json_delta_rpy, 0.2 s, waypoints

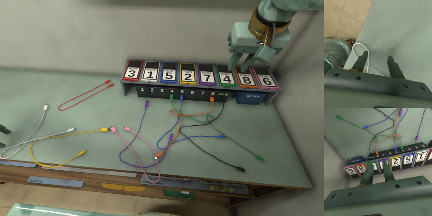R 505 -172 1154, 26 1 -97, -1 100 0, 26. L 347 681 855, 5 -12 -99, 93 36 0, 55. Base. Head 6 52. Camera 125 8 1417, 62 6 -78, 10 -100 0

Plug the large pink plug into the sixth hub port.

{"right": {"position": {"x": 0.0, "y": -0.3, "z": 0.0}}, "left": {"position": {"x": 0.4, "y": 0.7, "z": 31.3}, "rotation": {"roll": -0.1, "pitch": -0.1, "yaw": 0.0}}, "base": {"forward": 0.1, "left": 0.0, "turn_left": 0.0}, "head": {"pan": 0.2, "tilt": 0.1}}
